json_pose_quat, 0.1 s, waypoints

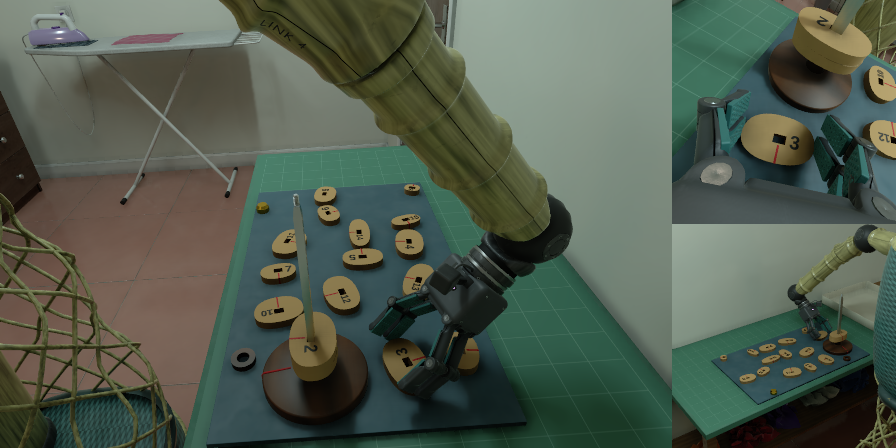R 750 -250 36, -69 -15 -71, -21 98 0, 85. Camera 653 -638 498, 5 84 -54, 99 -9 -5
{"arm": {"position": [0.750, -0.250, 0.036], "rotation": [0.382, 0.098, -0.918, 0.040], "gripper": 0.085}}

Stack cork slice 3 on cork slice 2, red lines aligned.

{"arm": {"position": [0.749, -0.250, 0.036], "rotation": [0.383, 0.097, -0.918, 0.042], "gripper": 0.080}}
